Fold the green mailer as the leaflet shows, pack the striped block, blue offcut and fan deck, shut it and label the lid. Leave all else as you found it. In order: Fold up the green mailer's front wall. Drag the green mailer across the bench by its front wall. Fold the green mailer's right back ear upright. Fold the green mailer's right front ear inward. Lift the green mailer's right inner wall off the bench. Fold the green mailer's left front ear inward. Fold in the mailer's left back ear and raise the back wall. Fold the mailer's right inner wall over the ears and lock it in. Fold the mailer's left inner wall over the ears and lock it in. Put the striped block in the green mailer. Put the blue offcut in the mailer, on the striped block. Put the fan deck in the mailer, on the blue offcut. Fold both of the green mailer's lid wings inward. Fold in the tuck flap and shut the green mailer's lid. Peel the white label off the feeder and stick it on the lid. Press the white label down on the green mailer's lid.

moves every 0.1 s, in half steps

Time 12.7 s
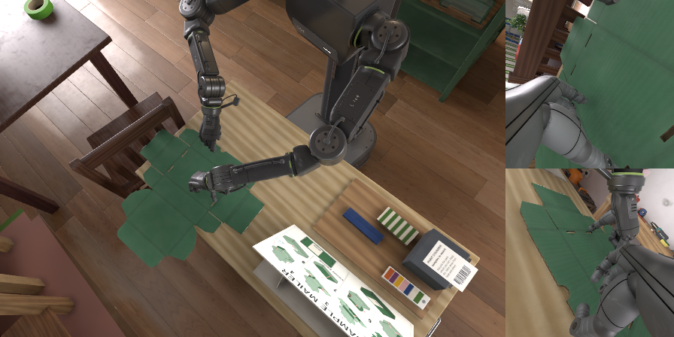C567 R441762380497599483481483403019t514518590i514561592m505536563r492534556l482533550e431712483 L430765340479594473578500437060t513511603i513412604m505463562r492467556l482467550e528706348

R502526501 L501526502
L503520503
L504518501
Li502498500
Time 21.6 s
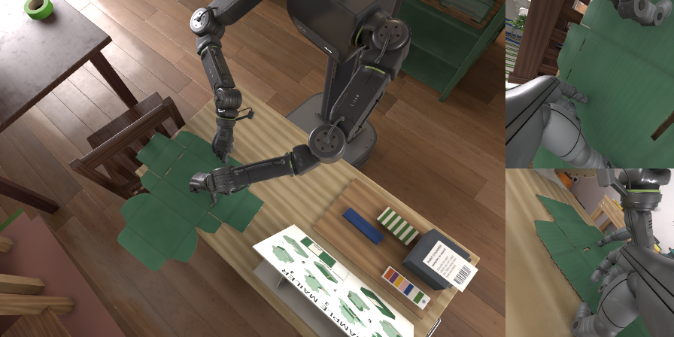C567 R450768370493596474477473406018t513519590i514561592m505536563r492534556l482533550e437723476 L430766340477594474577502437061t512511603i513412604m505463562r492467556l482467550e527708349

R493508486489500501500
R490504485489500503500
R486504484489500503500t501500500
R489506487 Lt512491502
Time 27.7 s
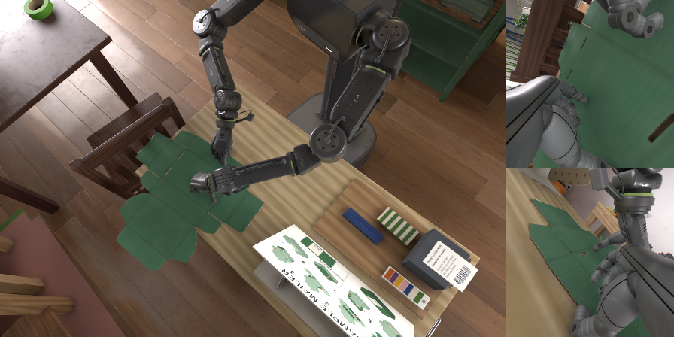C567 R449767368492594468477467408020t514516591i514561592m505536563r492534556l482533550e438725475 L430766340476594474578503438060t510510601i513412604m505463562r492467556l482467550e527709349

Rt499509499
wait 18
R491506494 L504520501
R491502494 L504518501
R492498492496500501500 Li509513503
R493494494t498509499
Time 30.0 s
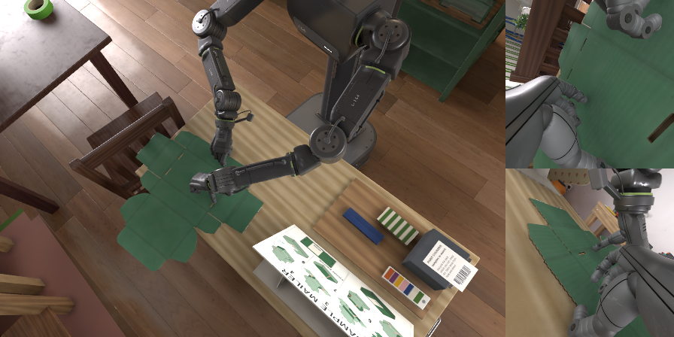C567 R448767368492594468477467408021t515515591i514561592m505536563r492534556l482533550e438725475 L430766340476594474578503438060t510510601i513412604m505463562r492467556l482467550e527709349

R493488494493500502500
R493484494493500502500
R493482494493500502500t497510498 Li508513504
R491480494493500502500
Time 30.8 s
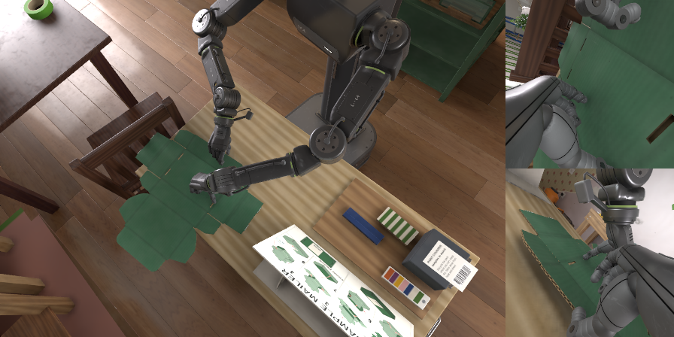C567 R448762366491592462477461411023t515513593i514561592m505536563r492534556l482533550e438725477 L430766340476594474578503438060t509510602i513412604m505463562r492467556l482467550e527709349

hold
Lt506497501
hold
Li508513503
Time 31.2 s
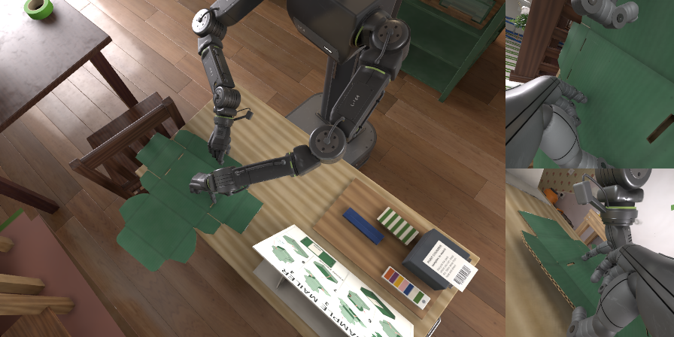C567 R448761366491592462477460411023t515513592i514561592m505536563r492534556l482533550e438725477 L430766340476594474578503438060t511510602i513412604m505463562r492467556l482467550e527709349

Rt496512497
Rt495512497
Lt504497501
Lt506497501
R493498496
Lt505497501
Li507513503
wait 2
Lt504497501
hold
Rt495511498 Lt505497501
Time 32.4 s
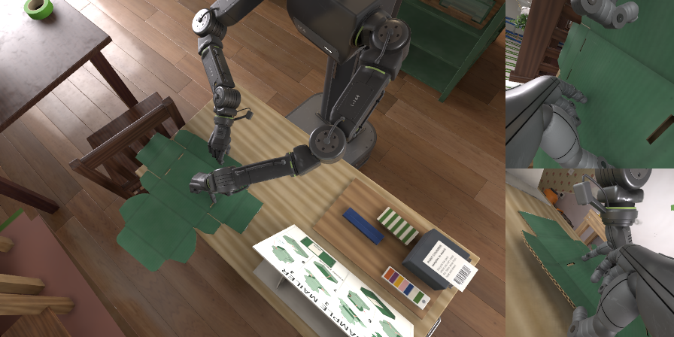C567 R448761366491592462477460411023t515514592i514561592m505536563r492534556l482533550e438725477 L430766340476594474578503438060t511510602i513412604m505463562r492467556l482467550e527709349

hold
Lt504497501
Lt506497501
Lt505497501
Lt504497501
Lt505497501
Lt504497501
Lt502496501
Lt505497501
Lt506497501
hold
hold
Lt504497501
hold
Lt502496501
Lt505497501
hold
hold
Li508513504
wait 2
Lt504497501
hold
Lt505497501
Lt504497501
R492496492 L505520503t505497501
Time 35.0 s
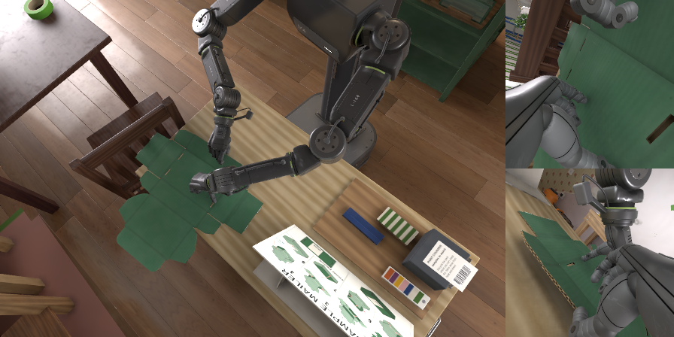C567 R448761366491592462477460411023t514514592i514561592m505536563r492534556l482533550e438725477 L430766340476594474578502438060t511510602i513412604m505463562r492467556l482467550e527709349

R489490487 L505522503
R486484484
R482480481 L503524503t506497501
R481480476 L503524503
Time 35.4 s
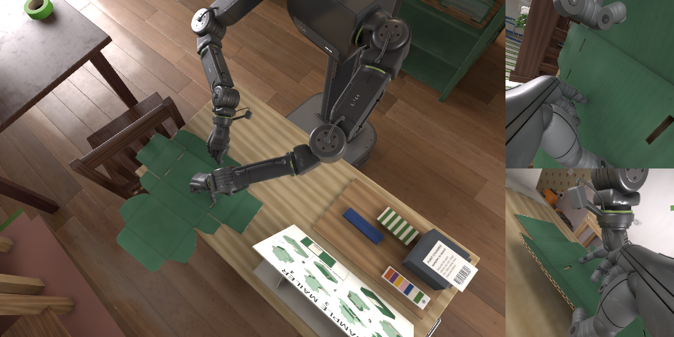C567 R447759365491592462477460411024t514513592i514561592m505536563r492534556l482533550e437724475 L430766340476594474578502438060t510510602i512412604m505463562r492467556l482467550e527709349

R478482473502500501500
R475486470 Li509513503
R475492470504500499500
R478498473504500499500
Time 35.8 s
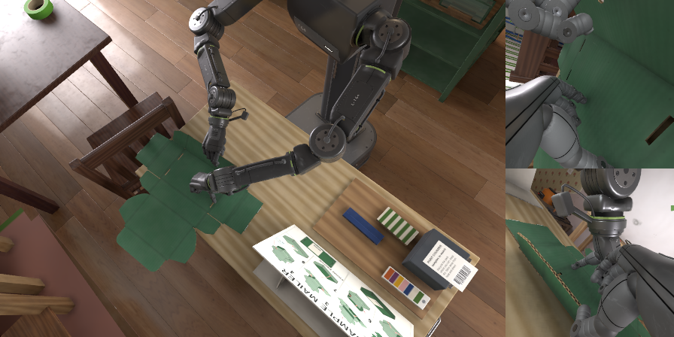C567 R445754362491592463477462410018t512518589i514561592m505536563r492534556l482533550e436720472 L430766340476593474578503438060t510510602i512412604m505463562r492467556l482467550e527709350

hold
Rt500503502
Rt501500503
Rt502498503
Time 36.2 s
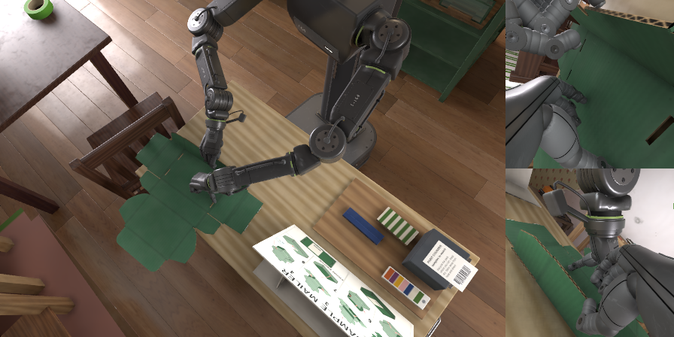C567 R443754360491593464477463410011t511525587i514561592m505536563r492534556l482533550e436719470 L430766340476594474578503438060t510510602i512412604m505463562r492467556l482467550e527709349

Rt502496503
Rt502495504 Li510513503
Rt502494505
Rt502494505
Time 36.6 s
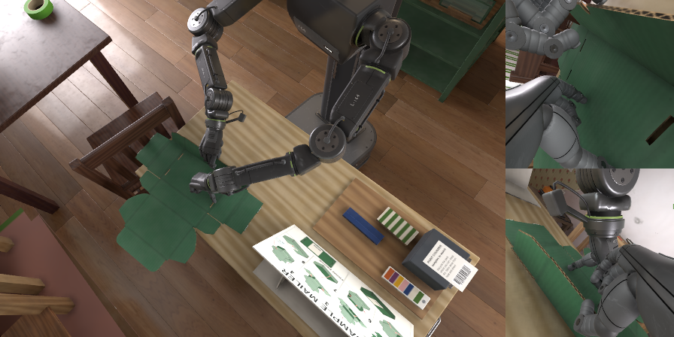C567 R443754360491593464477463410014t512523587i514561592m505536563r492534556l482533550e436719470 L430766340476594474578503438060t510510602i512412604m505463562r492467556l482467550e527709349

Rt502494505
Rt502494505
hold
Rt501495504
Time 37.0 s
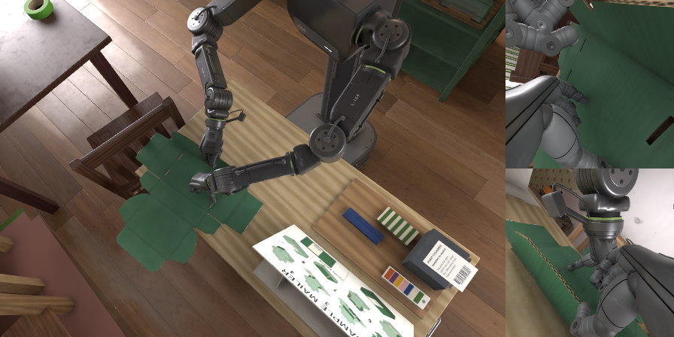C567 R443753360491593464477463410018t514518590i514561592m505536563r492534556l482533550e436718470 L430766340476594474578503438060t510510602i512412604m505463562r492467556l482467550e527709350

hold
hold
hold
Rt500497504
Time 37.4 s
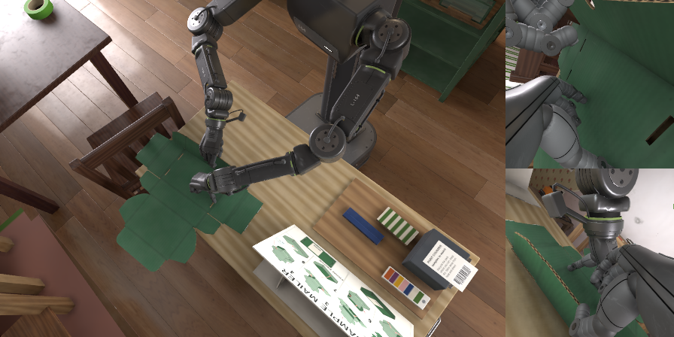C567 R443753360491593464477463410019t514517590i514561592m505536563r492534556l482533550e436718470 L430766340476594474578503438060t510510602i512412604m505463562r492467556l482467550e527709350

hold
Rt500498504
Rt500498503
Rt500499503
Li511513504
Rt500500503
hold
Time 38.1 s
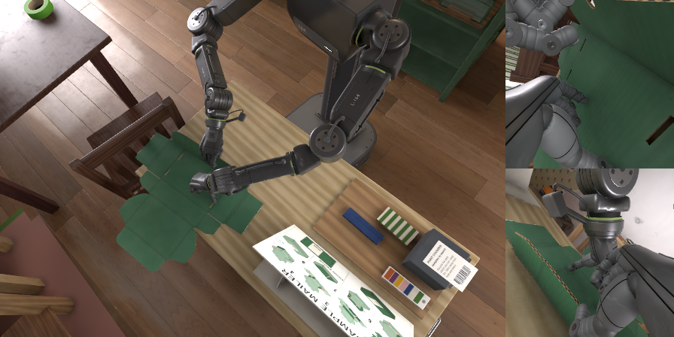C567 R443753360491593464477463410019t514517590i514561592m505536563r492534556l482533550e436718470 L430766340476594474578503438060t510510602i513412604m505463562r492467556l482467550e527709350

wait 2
Rt500501503
hold
Rt500501502
Rt500501502
Rt500501502
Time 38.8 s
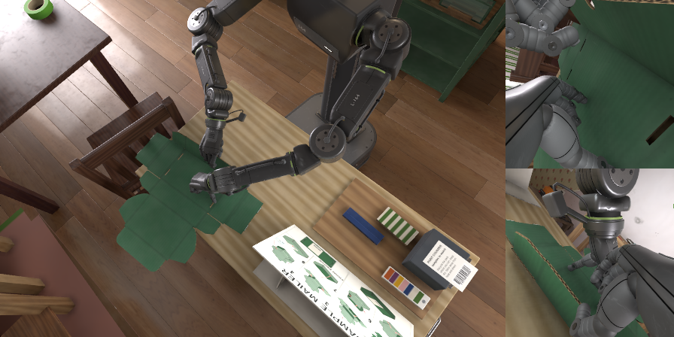C567 R443753360491593464477463410019t514518589i514561592m505536563r492534556l482533550e436718470 L430766340476594474578503438060t510510602i513412604m505463562r492467556l482467550e527709350

Rt500501502
hold
hold
hold
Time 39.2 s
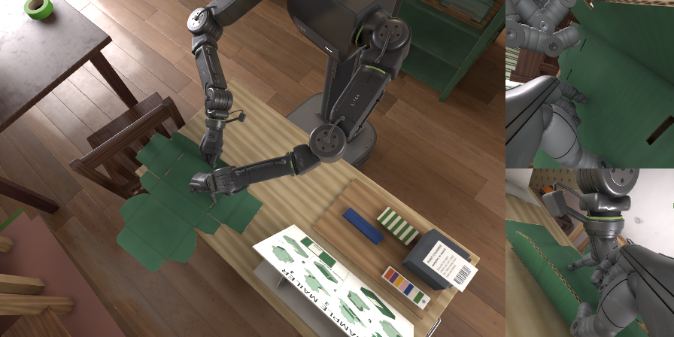C567 R443753360491593464477463410018t514519589i514561592m505536563r492534556l482533550e436718470 L430766340476594474578503438060t511510602i513412604m505463562r492467556l482467550e527709350

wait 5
Rt501500503
hold
hold
hold
R503516503498500501500
R509520513496500501500 Lt505497501
R515526521 Lt506497501
R516530527502500499500e500512523 L505524503496504491500t505497501
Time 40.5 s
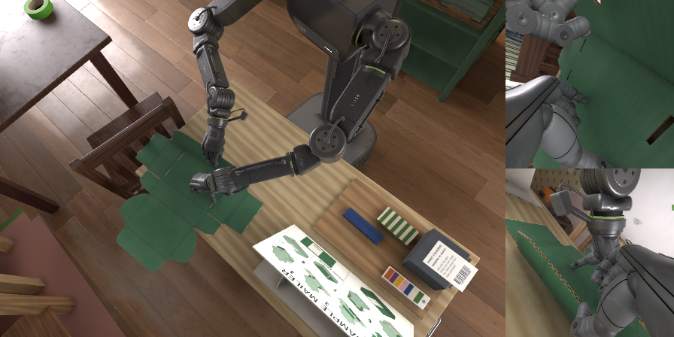C567 R445755362491592463477462410018t514519589i514561592m505536563r492534556l482533550e436720472 L430766340476594474578503438060t511510602i513412604m505463562r492467556l482467550e527709349

R511538538509496498500t501500503 Lt504497501
R501544550516492496500 Lt505497501i510513503
R481544555516490496500
R463536552511490497500t499500500 Lt504497501
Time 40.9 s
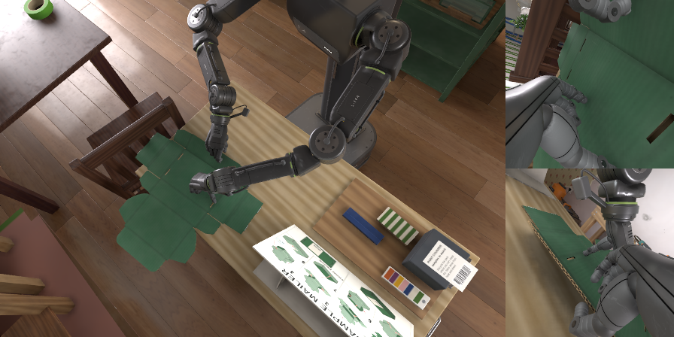C567 R446761370493595469480468407018t515518592i514561592m505536563r492534556l482533550e435720478 L430766340476594474578503437060t511510602i513412604m505463562r492467556l482467550e527709349

R453528545506492500500t499500499 Lt505497501
R451524537502492499500 Lt504497501
R452518516502492501500
R452510493500494500500i500499500
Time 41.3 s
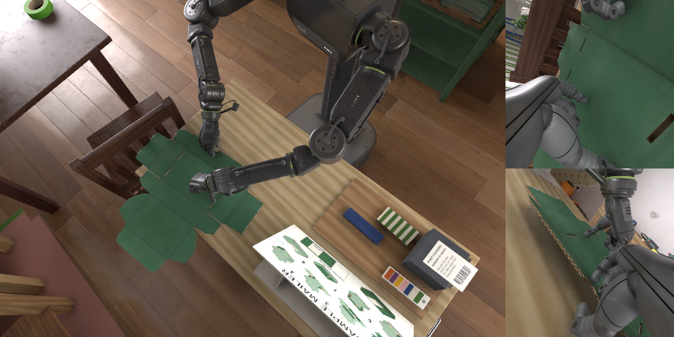C567 R438766376495596471484471406018t514518591i514562592m505536563r492534556l482533550e432717484 L430766340476594474578503437060t511510602i513412604m505463562r492467556l482467550e527709349

R458490480498496499500
R465470474496498499500 Lt505497501
R471460476496500501500 Lt503497501
R474458474496500501500 Lt504497501
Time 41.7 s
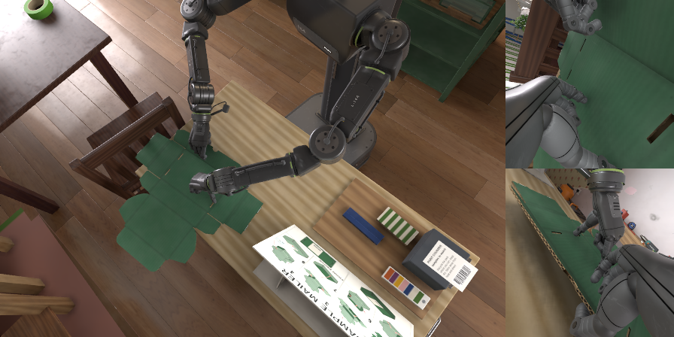C567 R431763373496595470486470406018t514518591i514561592m505536563r492534556l482533550e431712481 L430766340476594474578503437060t511510602i513412604m505463562r492467556l482467550e527709349

R468464473496496501500e490460475
R464470472498492499500
R456480470504488499500t498501499 Lt505497501i509513503
R449490468513490499500 Lt503497501
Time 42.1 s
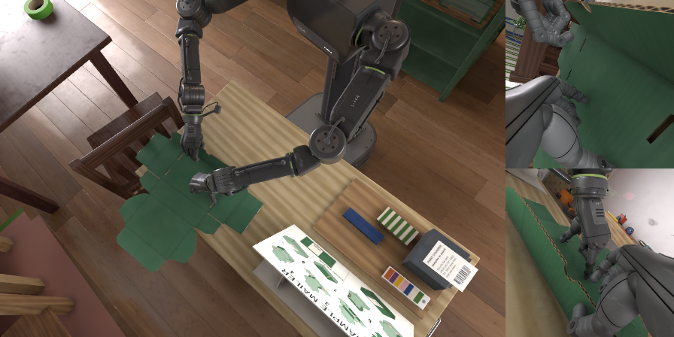C567 R426757368497595469490469406020t517516592i514561592m505536563r492534556l482533550e429705476 L430766340476594474578503437060t511510602i513412604m505463562r492467556l482467550e527709349

R441502466518494501500t496502498 Lt504497501
R441512466519496499500t495503498
R451524468515498500500t494503498
R462532473t494503499 Lt505497501
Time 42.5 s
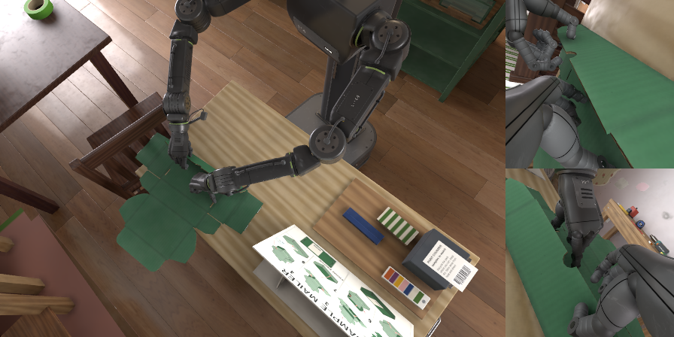C567 R417758363499598478492478403019t515517590i514561592m505536563r492534556l482533550e432700465 L430766340476594474578503437060t511510602i513412604m505463562r492467556l482467550e527709349

R476532481 Lt501497501
R487526488
R492522492t494502500 Lt505497501
R495518495
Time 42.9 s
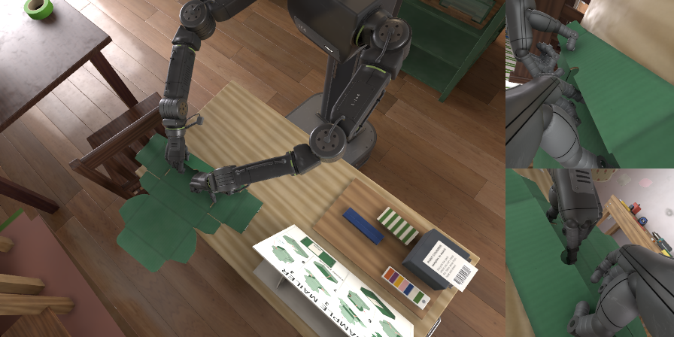C567 R414761361498598480492480402018t516518588i514561592m505536563r492534556l482533550e434703461 L430766340476594474578502438059t510509602i513412604m505463562r492467556l482467550e527709350

R499500512502500501500t493502501 Lt506498501
R504482532504502499500t492502501e478464537
R504476553507514498500t492501502
R509480567509528496500t495500503 L504526501
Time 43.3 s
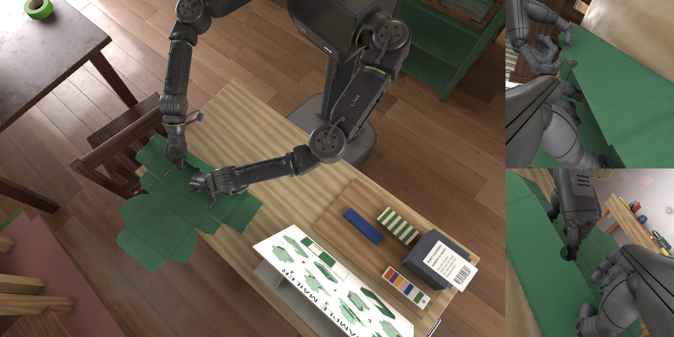C567 R415758365498598482490482402016t510520589i514561592m505536563r492534556l482533550e431698465 L430766340476594474578502437059t512510602i514412604m505463562r492467556l482467550e527708349

R512492563507534498500 Lt501497500
R513500551504534499500t500499502 L506526502498500493500t504497500
R511510536500528500500t502499501 L506524502t503497501
R506512522498522501500t503499500 L506522502497502495500t504497501i507513503
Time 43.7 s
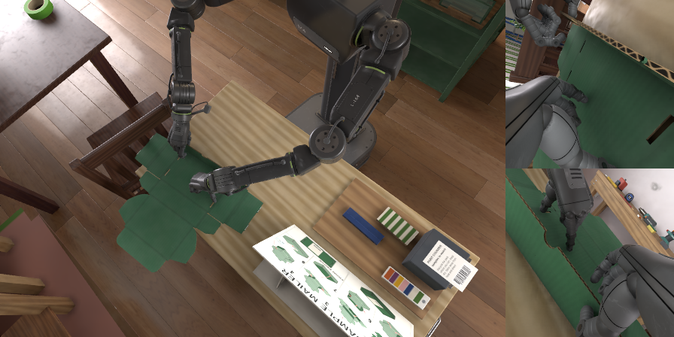C567 R417757375495599485471484406017t509519592i514561592m505536563r492534556l482533550e428693474 L430766340476594474578503438060t511510602i514412604m505463562r492467556l482467550e527708349

R505510514t504499499 L506522502497502495500
R503506505498506499500 Lt503497501
Rt503500499 Lt505497501
Lt504497501i506512503
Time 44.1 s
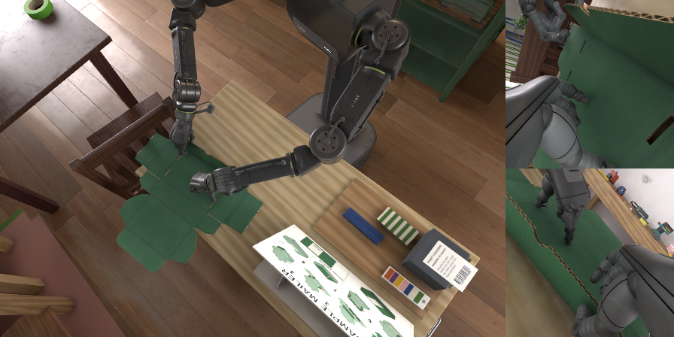C567 R417759376494599484466483408018t513518591i514561592m505536563r492534556l482533550e428696476 L430766340476594474578503437060t512510602i514413604m505463562r492467556l482467550e528709349

Lt505497501
Lt504497501
hold
Li506512503
R502502501
Lt505497501
Lt504497501i505512503
hold
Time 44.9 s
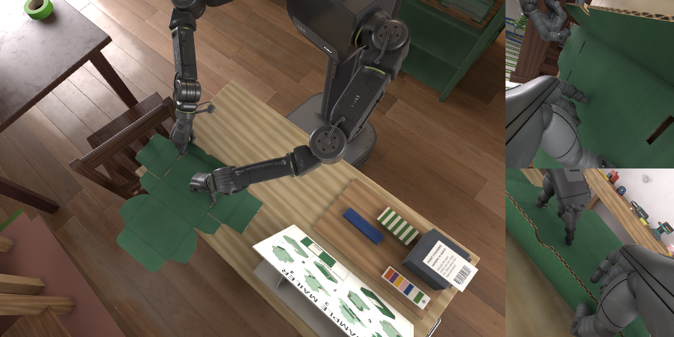C567 R417759377494599484466483408018t514518591i514561592m505536563r492534556l482533550e428696476 L430766340476594474578503437059t511510602i513413604m505463562r492467556l482467550e528709349

hold
hold
Lt505497501
Li505512503
Lt504497501
hold
Lt505497501
hold
Lt503497501
hold
Li505512503
Lt505497501
hold
Lt504497501
Lt502497501
Lt505497501
hold
Lt504497501i505512503
Lt505497501
hold
Lt504497501
Lt505497501
hold
hold
hold
hold
hold
hold
Lt502497501
hold
Lt506497501
Lt504497501
hold
Lt506497501
Lt502497501
hold
Lt506497501
hold
Lt505497501
Lt506497501
Lt505497501
hold
hold
hold
hold
hold
Lt502497501
hold
Lt505497501
Lt504497501
hold
Lt506497501
Lt505497501
hold
hold
hold
Lt504497501
Lt505497501
hold
Lt504497501
Lt505497501
Lt504497501
Lt502497501
Lt505497501
Lt504497501
Lt505497501
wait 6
Lt504497501
Lt505497501
hold
Lt504497501
hold
Lt505497501
Lt504497501
hold
Lt505497501
hold
Lt504497501
hold
Lt505497501
Lt504497501
hold
Lt505497501
hold
hold
hold
Lt504497501
Lt505497501
hold
R495496486500490500500 Lt502497501
R492488469498478501500e504472468 Lt505497501
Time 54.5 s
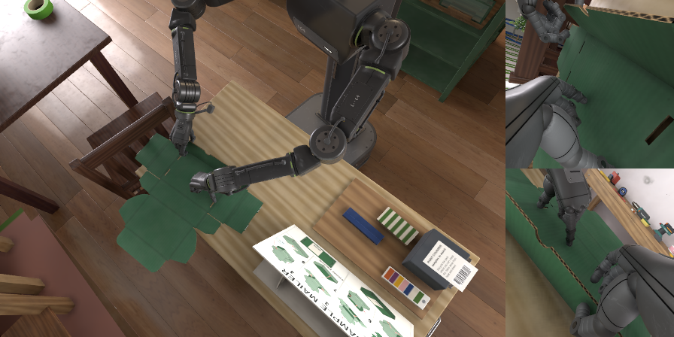C567 R417759376495599484468483407018t514518591i514561592m505536563r492534556l482533550e428695476 L430766340476594474578503437059t511510602i513413604m505463562r492467556l482467550e528709349

R485488448496468501500e511468445 L504522501
R482494435493466502500 L504524499
R479506432493468502500
R480520437495472503500t499501499 Lt504497501
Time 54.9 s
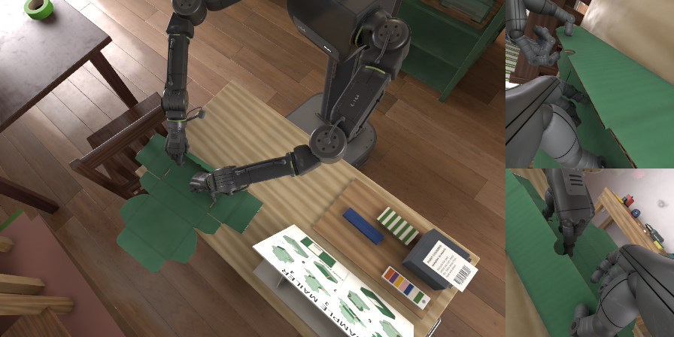C567 R414758366497598480487480403019t515517591i514561592m505536563r492534556l482533550e430693466 L430766340476594474578503437059t511510602i513413604m505463562r492467556l482467550e527709349

R482532450498480499500 Lt505497501
R487538463 Lt506497501i506512503
R492534475498496499500t498502500 Lt505497501
R494532482 Lt504496501
